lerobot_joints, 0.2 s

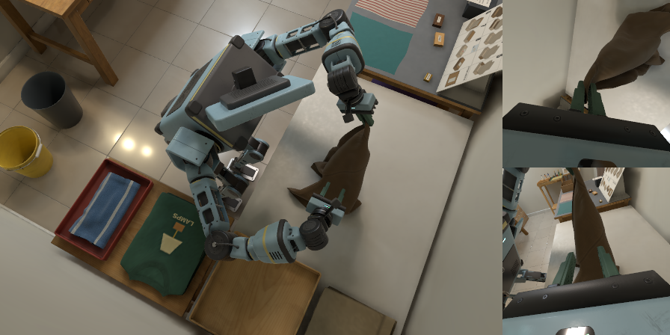R joints 125 49 -65 85 139 -73 129, 564 -158 310, -1 91 -42, 100 1 0, 42. L joints 163 19 -87 83 -88 97 -24, 567 74 396, 57 4 -82, -82 -1 -57, 8. Torso joints 297. Base. Camera 556 -629 1543, -21 31 -93, 88 47 -4
{"right_j1.pos": 124.9, "right_j2.pos": 48.7, "right_j3.pos": -65.4, "right_j4.pos": 84.6, "right_j5.pos": 138.9, "right_j6.pos": -72.9, "right_j7.pos": 129.2, "right_grip.pos": 38, "left_j1.pos": 162.8, "left_j2.pos": 18.7, "left_j3.pos": -87.1, "left_j4.pos": 83.4, "left_j5.pos": -87.8, "left_j6.pos": 96.6, "left_j7.pos": -24.5, "left_grip.pos": 7, "t1.pos": 297.1, "forward.pos": 0.0, "left.pos": 0.0, "turn_left.pos": 0.0}

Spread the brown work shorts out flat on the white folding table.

{"right_j1.pos": 124.7, "right_j2.pos": 50.2, "right_j3.pos": -64.9, "right_j4.pos": 83.4, "right_j5.pos": 139.9, "right_j6.pos": -75.2, "right_j7.pos": 127.8, "right_grip.pos": 38, "left_j1.pos": 162.9, "left_j2.pos": 19.7, "left_j3.pos": -84.2, "left_j4.pos": 84.2, "left_j5.pos": -94.6, "left_j6.pos": 98.2, "left_j7.pos": -25.3, "left_grip.pos": 0, "t1.pos": 297.8, "forward.pos": 0.0, "left.pos": 0.0, "turn_left.pos": 0.0}
